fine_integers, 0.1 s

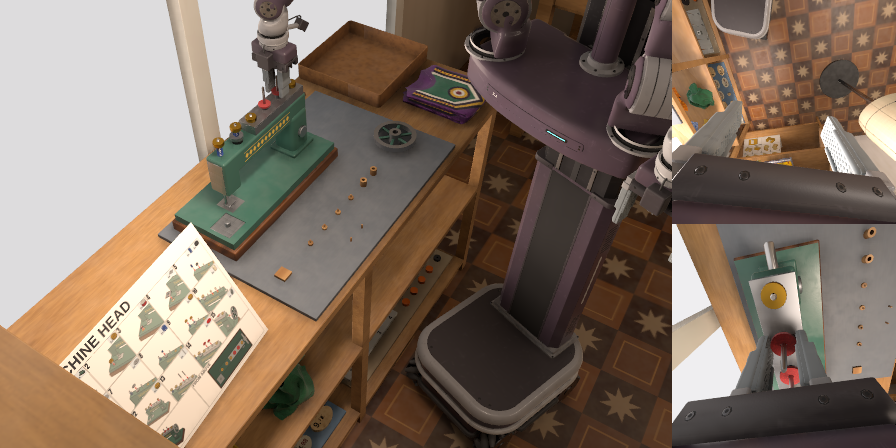R 426 -511 266, 1 -1 -100, -34 94 -1, 29. L 294 359 432, 0 0 -100, 0 100 0, 94. Base. Camera 1114 640 1230, -41 -55 -73, -80 60 -1
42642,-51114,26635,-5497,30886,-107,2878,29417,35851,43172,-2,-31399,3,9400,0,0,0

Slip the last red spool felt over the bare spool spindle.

42604,-51078,26211,-5496,30880,-120,1879,29404,35853,43173,-1,-31411,6,9400,-6,-2,-1
